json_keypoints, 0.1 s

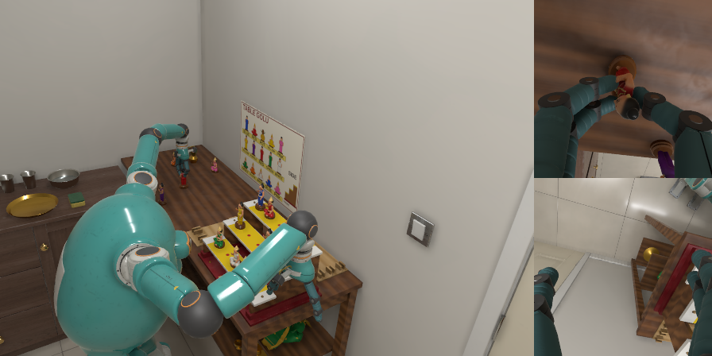R 402 -418 1139, 1 0 -100, -53 85 -1, 126, tips 0 -75 145, 12 75 146, -12 74 146. L 273 794 932, 0 0 -100, 35 -94 0, 11, tips 0 16 145, 12 -12 146, -12 -11 147. Base. Camera 44 -1161 1907, 30 84 -45, 95 -31 5
{"right": {"points": [400.5, -417.6, 1259.1, 440.5, -479.6, 1139.6, 363.5, -355.5, 1138.6], "thumb": [0.0, -75.2, 145.3], "index": [11.5, 74.6, 146.4], "middle": [-11.5, 74.3, 146.5]}, "left": {"points": [271.9, 793.3, 1051.7, 277.8, 779.2, 931.7, 267.2, 808.2, 931.8], "thumb": [0.0, 16.2, 145.1], "index": [11.5, -12.3, 146.4], "middle": [-11.5, -11.3, 146.5]}, "base": [0.0, 0.0, 0.000]}

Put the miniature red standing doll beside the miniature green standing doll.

{"right": {"thumb": [0.0, -75.9, 144.8], "index": [11.5, 74.5, 146.5], "middle": [-11.5, 74.2, 146.5]}, "left": {"points": [271.8, 792.3, 1059.7, 275.9, 783.3, 939.7, 268.9, 802.1, 939.8], "thumb": [0.0, 5.2, 141.1], "index": [11.5, -5.3, 143.4], "middle": [-11.5, -3.3, 143.5]}}
